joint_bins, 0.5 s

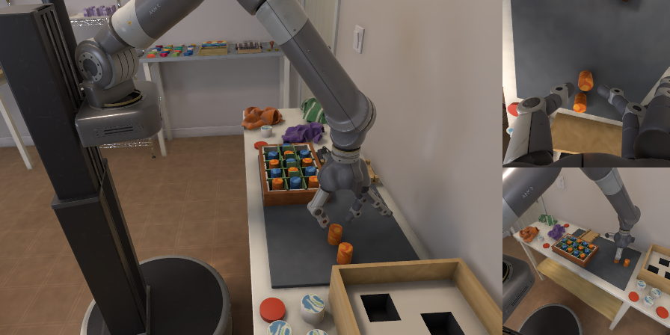R joints 35 52 -4 88 -7 47 -56, 544 -378 909, 1 0 -100, 100 3 0, 41, tips 0 -33 176, 30 125 157, 0 32 178, -30 119 162. Torso joints 865. Camera 198 -930 1453, 20 82 -53, 97 -26 -4

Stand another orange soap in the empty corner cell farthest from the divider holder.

129 135 129 126 130 121 130 46 128 134 128 128 128 128 128 122 128 128 129 128 128
